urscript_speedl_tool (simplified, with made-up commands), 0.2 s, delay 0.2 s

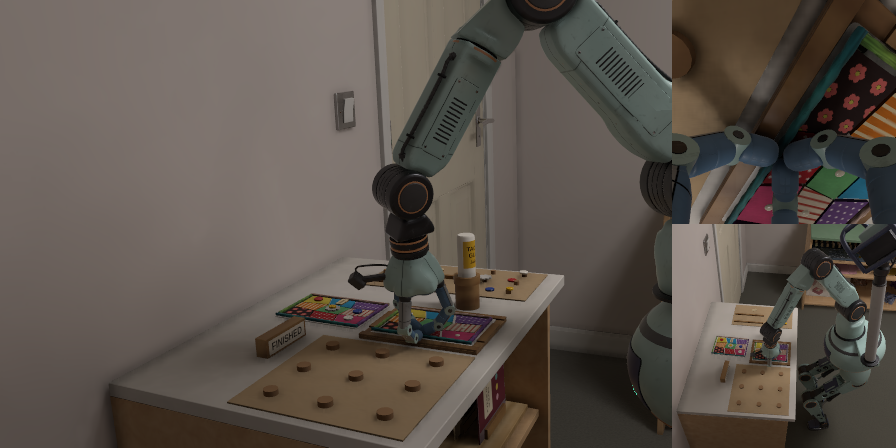R 108 442 1105, 9 98 16, 49 -18 85, 4, tips 0 -13 133, 7 5 133, -7 5 133. Base. Camera 1253, -2 22 98, 100 7 0

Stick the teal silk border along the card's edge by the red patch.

speedl(in_tool([0.000, 0.000, 0.000, 0.00, 0.00, 0.00]), a=5)
rq_move(231)
set_thumb([0.000, -0.031, 0.007])
set_index([0.047, 0.024, 0.009])
set_middle([-0.045, 0.025, 0.005])
set_base([0.000, 0.000, 0.00])
